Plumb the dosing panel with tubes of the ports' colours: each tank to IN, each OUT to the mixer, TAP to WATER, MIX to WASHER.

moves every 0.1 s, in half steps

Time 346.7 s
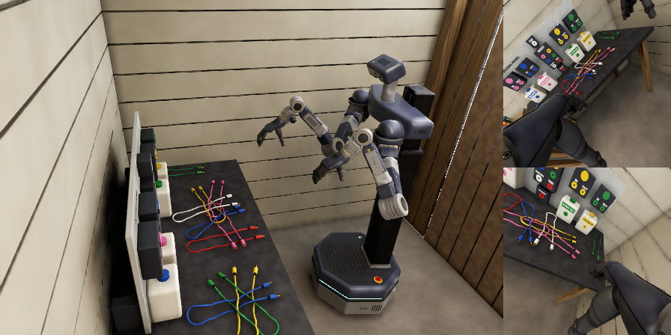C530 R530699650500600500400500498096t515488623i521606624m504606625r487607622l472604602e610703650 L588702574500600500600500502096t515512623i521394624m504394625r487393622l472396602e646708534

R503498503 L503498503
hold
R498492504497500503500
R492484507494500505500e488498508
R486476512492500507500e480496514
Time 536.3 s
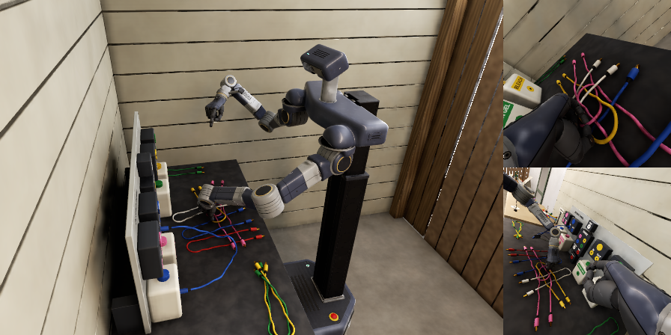C530 R461677652498594467449470419000t533578594i529610621m506541564r490538559l478537554e529689692 L461751564500600500517500402000t518460605i519445607m506455563r490457556l478459551e518673491

R506536405501482504500e485526476 L509478492
R507536407501482504500e484526475 L509478492e502480487
R507538407501482504500 L510480487500498500500
R504540407500484503500 L511484482500496500500
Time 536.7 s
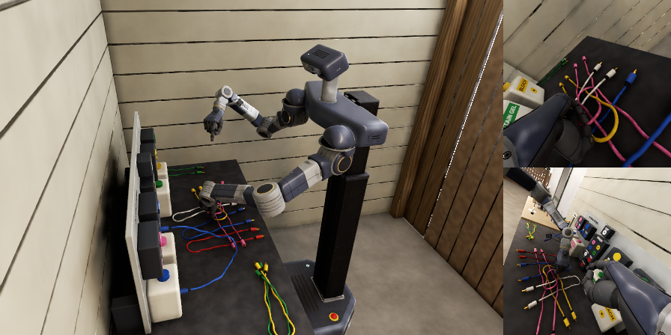C530 R462686632500595468462470412000t533578594i529610621m506541564r490538559l478537554e526695687 L462746562500600500518500402000t518460606i519445607m506455563r490457556l478459551e519670488

R503544408500484503500 L513488475500496500500
R503548411501482504500 L515492471500494500500
R501552415501480504500e481518469 L517496467501494502500
R498556420501480504500e480514470 L518496466501494502500
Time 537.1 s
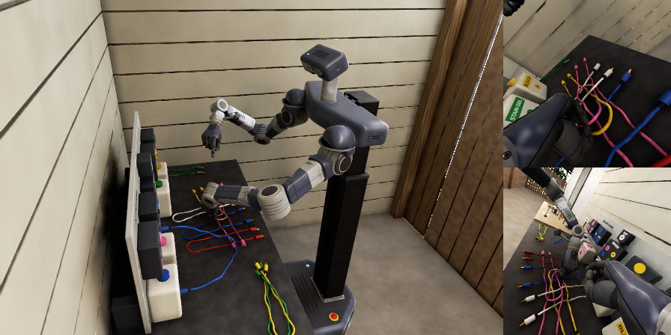C530 R462695615502595468474470408000t533578594i529610621m506541564r490538559l478537554e522700679 L465745557500600500521500402000t518460606i519445607m506455563r490457556l478459551e523668482

R491564428500478506500e479516466 L520496465500494500500
R488572437500476506500e479518463 L520496465499492498500
R484580451500476506500e480514464 L523496465500492500500
R480586464500474506500e480508470 L524496466500492500500
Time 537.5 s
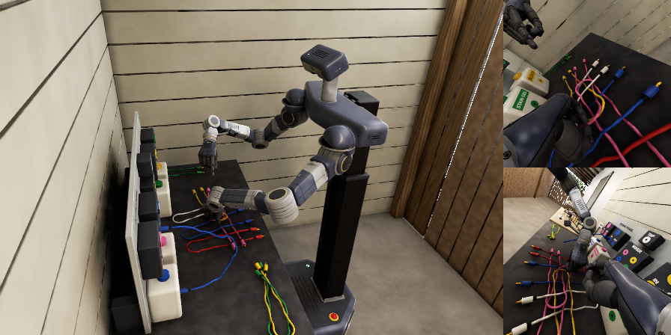C530 R459713599505595469493470405000t533578594i529610621m506541564r490538559l478537554e517703671 L469744549499600500527500404000t518460606i519445607m506455563r490457556l478459551e529666475

R479586481499474508500 L524496466500494500500
R480582496499474508500 L522496468500494500500
R485574505500476506500 L521496472500494500500e523490480
R492564509500478506500 L519496476500494500500
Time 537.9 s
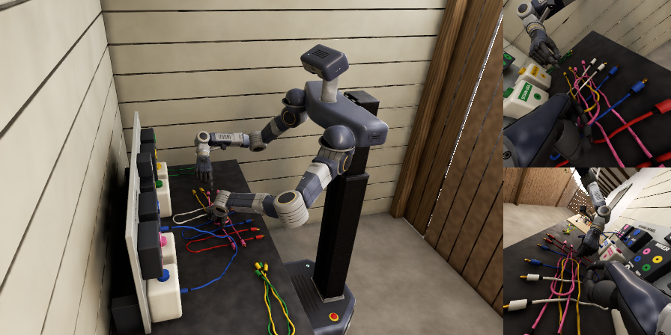C530 R455731597507595470513469406000t533578594i529610621m506541564r490538559l478537554e513704666 L474743542499600500532500405000t518460606i519445607m506455563r490457556l478459551e535665470

R498552510498484504500 L514496480
R502542506500490503500 L511498488500498500500
R504528505501494502500 L506498495
R505516503
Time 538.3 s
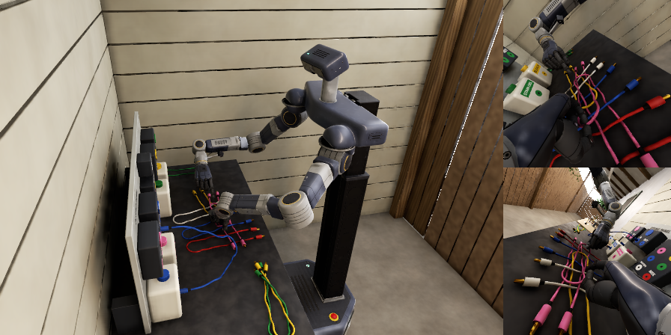C530 R454741598508595470523469408000t533578594i529610621m506541564r490538559l478537554e512705664 L476743539499600500534500406000t518460606i519445607m506455563r490457556l478459551e538664468

hold
R503500500
hold
hold
R505502490
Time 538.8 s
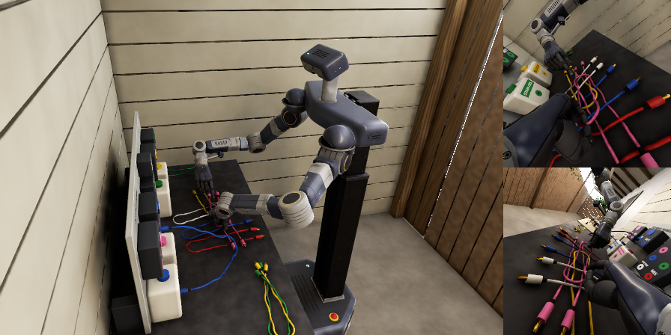C530 R455742598508595470523469408000t533578594i529610621m506541564r490538559l478537554e512705664 L476743539499600500534500406000t518460606i519445607m506455563r490457556l478459551e538664468

R510506481
R514512470
R516514463498500501500e501508492
R519516460
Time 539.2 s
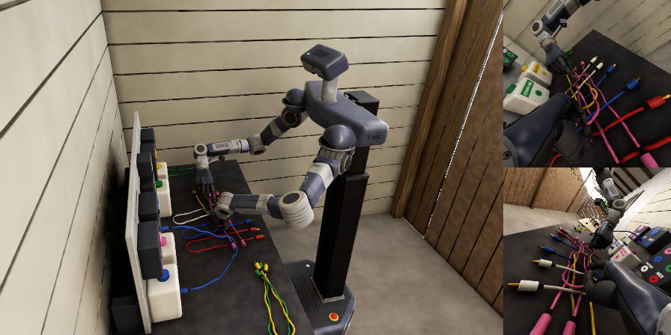C530 R457745592508595470523469408000t533578594i529610621m506541564r490538559l478537554e513707662 L476743539499600500534500406000t518460606i519445607m506455563r490457556l478459551e538664468

R517518462
R512520471
R508524482
R505526490
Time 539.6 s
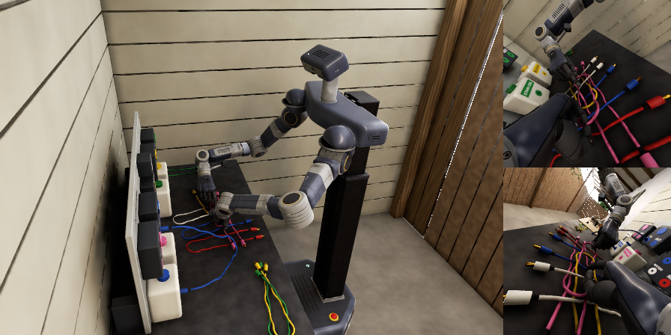C530 R459749586507595470523469408000t533578594i529610621m506541564r490538559l478537554e514709659 L476743539499600500534500406000t518460606i519445607m506455563r490457556l478459551e538664468

R503524497
R501520502
R501516504
R501512504 L503498497500498500500
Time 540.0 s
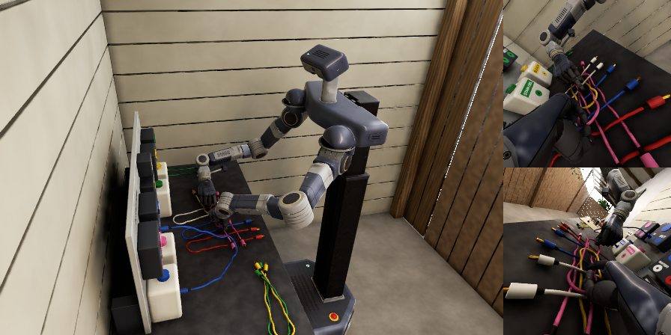C530 R459754585507595470523469408000t533578594i529610621m506541564r490538559l478537554e514710658 L475743539499600500534500406000t518460606i519445607m506455563r490457556l478459551e538664468

R500508503 L505498493
R501504502 L508498488
Rm500499500 L513496481500498500500
L513494475
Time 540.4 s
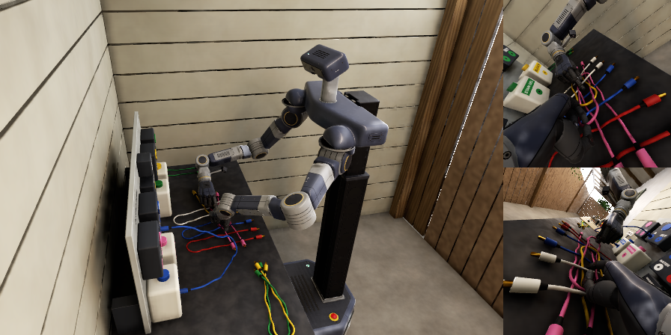C530 R459755586507595469523469408000t533578594i529610621m506541564r490538559l478537554e514710657 L477743536500600500535500407000t518460606i519444607m506455563r490457556l478459551e540664466

L515494474500496500500e521494487
Rt500499500 L515494474e521494487
Rm499500499 L515496474500496500500e521492487
L516496476
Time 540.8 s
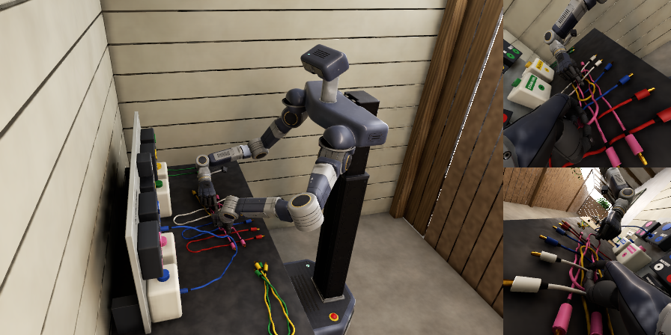C530 R459756586507595470523469408000t533578594i529610621m506540564r490538559l478537554e514710657 L479742531500600500537500407000t518460606i519444607m506455563r490457556l478459551e545662463

Rt500499501 L516494479500496500500
L516494479
Rm501500500 L517496477500498500500
Rt500499502 L514496483500498500500
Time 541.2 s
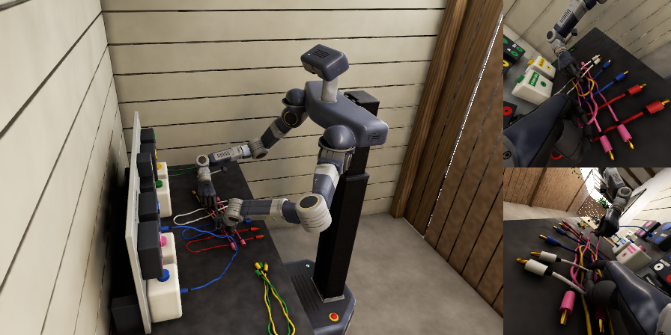C530 R459756586507595470523469408000t533578594i529610621m505540564r490538559l478537554e514710657 L482741526499600500540500408000t518460606i519444607m506455563r490457556l478459551e551662461

L511496488i502510494
L505498493
hold
hold
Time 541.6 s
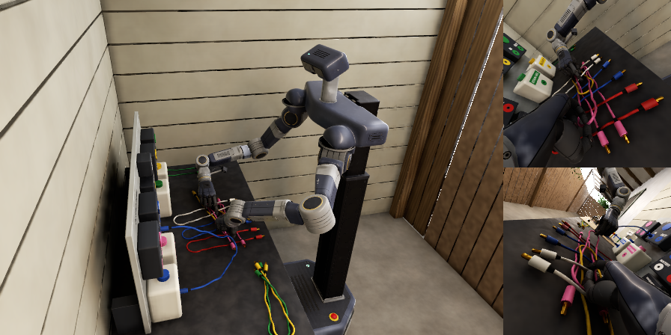C530 R459756586507595470523469408000t533578595i529610621m506540564r490538559l478537554e514710657 L484741524500600500541500409000t518460606i519444607m506455563r490457556l478459551e552662460

L503498500
hold
hold
hold
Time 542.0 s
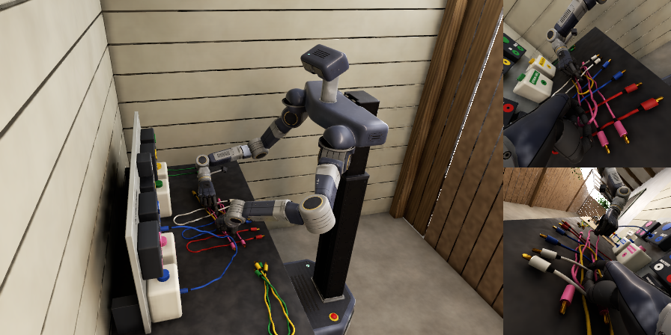C530 R459756586507595470523469408000t533578595i529610621m506540564r490538559l478537554e514710657 L484741524500600500541500409000t518460606i519444607m506455563r490457556l478459551e552662460

hold
hold
L504496499500498500500
L506492498
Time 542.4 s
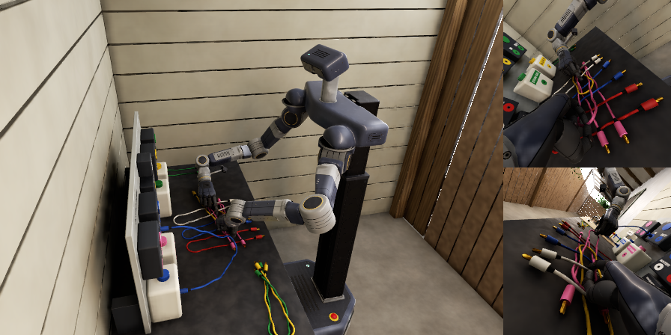C530 R459756586507595470523469408000t533578595i529610621m506540564r490538559l478537554e514710657 L484740524500600500541500409000t518460606i519444607m506455563r490457556l478459551e553661460

L509486495500496500500
L513482494500496500500
L515482493500496500500
L513480491500496500500e513482494
